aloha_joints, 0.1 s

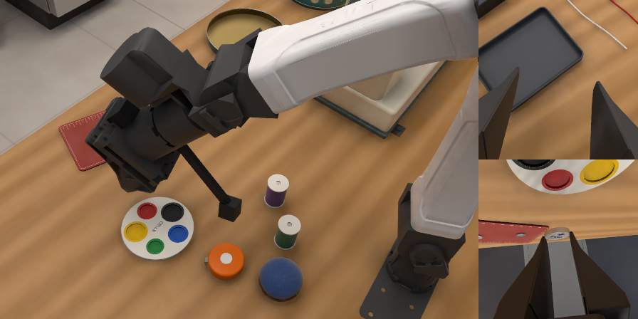R joints 21 2 125 12 93 4, 424 -163 58, 63 19 -75, -28 96 1, 23. L joints -45 -11 132 53 46 87, 326 353 126, 55 -44 -71, -73 -67 -14, 75. Camera 129 96 596, 29 -54 -79, -83 -55 7
[-0.784, -0.191, 2.299, 0.931, 0.795, 1.516, 1.00, 0.373, 0.032, 2.175, 0.217, 1.622, 0.071, 0.31]

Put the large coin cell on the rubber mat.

[-0.784, -0.191, 2.299, 0.931, 0.795, 1.516, 1.00, 0.263, 0.105, 2.094, 0.219, 1.587, 0.022, 0.28]
